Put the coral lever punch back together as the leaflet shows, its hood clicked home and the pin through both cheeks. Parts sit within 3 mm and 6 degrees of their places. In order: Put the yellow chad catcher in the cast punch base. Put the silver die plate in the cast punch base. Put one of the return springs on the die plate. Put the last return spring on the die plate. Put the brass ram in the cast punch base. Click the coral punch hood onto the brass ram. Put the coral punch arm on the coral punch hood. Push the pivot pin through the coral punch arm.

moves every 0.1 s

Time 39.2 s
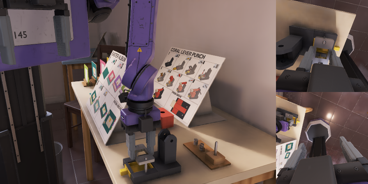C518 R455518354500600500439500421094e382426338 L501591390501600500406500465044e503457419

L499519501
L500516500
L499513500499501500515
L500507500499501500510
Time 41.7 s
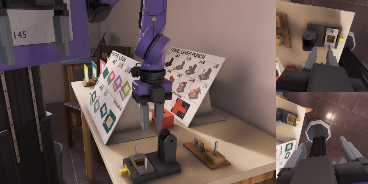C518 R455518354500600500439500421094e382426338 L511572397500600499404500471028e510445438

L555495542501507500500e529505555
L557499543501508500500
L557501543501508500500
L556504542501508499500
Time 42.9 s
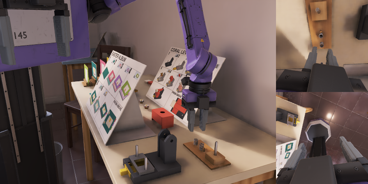C518 R455518354500600500439500421094e382426338 L547588423500600500401500489028e529463465

L500502500500500500500
hold
hold
L500510499
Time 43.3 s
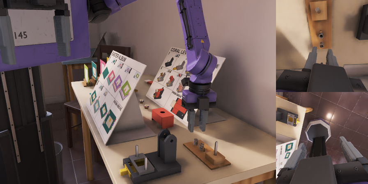C518 R455518354500600500439500421094e382426338 L547589423500600500401500489028e529463465

L501521499e506517494
L501527499
L501526500
L500521500
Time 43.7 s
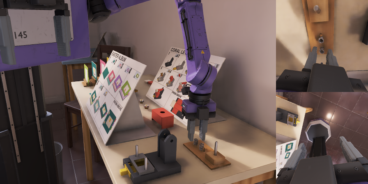C518 R455518354500600500439500421094e382426338 L547598423500600501401500489028e531469462

L500517500
hold
L500504500
hold
hold
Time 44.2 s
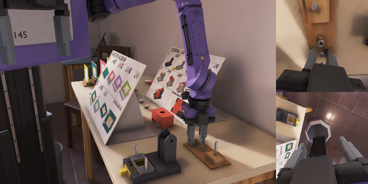C518 R455518354500600500439500421094e382426338 L547601423500600500401500489028e532473460

L499500500500501500472
hold
L500500500
hold
L500499500
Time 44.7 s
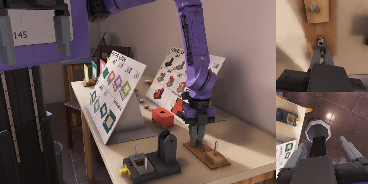C518 R455518354500600500439500421094e382426338 L547601423500600500400500490013e532473460

L500494500
L500488500
L500482500
L500480500
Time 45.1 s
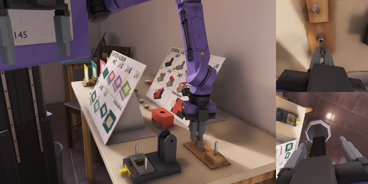C518 R455518354500600500439500421094e382426338 L547597423500600500400500490013e531470461

L500480500
L500483500
L499489501
hold
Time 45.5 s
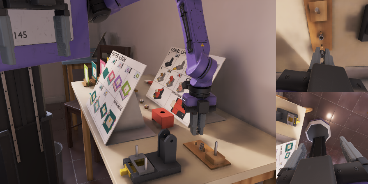C518 R455518354500600500439500421094e382426338 L547591423500600500400500490013e530465464

L500499500
hold
hold
L500493493
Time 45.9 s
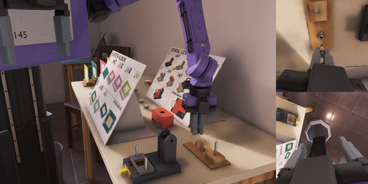C518 R455518354500600500439500421094e382426338 L547591423500600500400500490013e530465464

L500486483500501500500
L500483465500503500500e498498487
L498485449500505500500e498503476
L494488438500507500500e497506466
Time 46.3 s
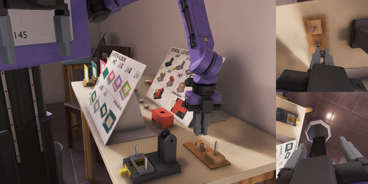C518 R455518354500600500439500421094e382426338 L547586410500600501400500494013e529465460

L489489434500508500500e495508460
L478490437500509500500e492505461
L466491443499509500500
L453492455499509500500
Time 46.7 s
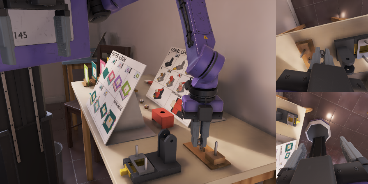C518 R455518354500600500439500421094e382426338 L538583388500600501400500505013e526466446

L442494468499509500500
L436496481500508500500
L434498491500507500500
L440502498500505500500e479486477
